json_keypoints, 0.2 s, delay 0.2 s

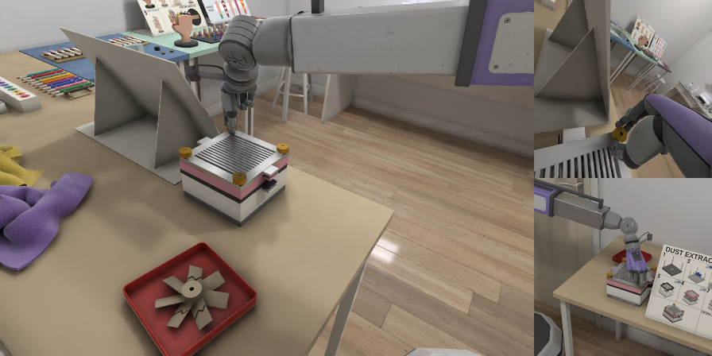R 796 -25 879, -1 0 -100, 66 -75 -1, 21, tips 16 29 122, 24 65 123, 7 66 123, -8 28 66, -17 31 57. Base. Camera 391 517 1216, 40 -71 -58, -85 -52 5
{"arm": {"points": [797.2, -24.7, 999.0, 782.5, -9.4, 879.1, 809.5, -40.4, 878.9], "thumb": [16.2, 29.1, 122.0], "index": [23.9, 64.9, 123.2], "middle": [6.8, 65.6, 123.5], "ring": [-7.9, 28.3, 65.9], "little": [-17.0, 30.7, 57.0]}, "base": [0.0, 0.0, 0.000]}

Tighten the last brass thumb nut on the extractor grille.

{"arm": {"points": [796.7, -25.1, 998.4, 769.4, -23.6, 878.5, 822.9, -27.0, 878.3], "thumb": [15.8, 23.9, 122.0], "index": [23.6, 72.9, 122.3], "middle": [6.8, 73.0, 122.6], "ring": [-8.4, 29.3, 71.9], "little": [-17.0, 30.7, 64.0]}, "base": [0.1, 0.0, 0.000]}
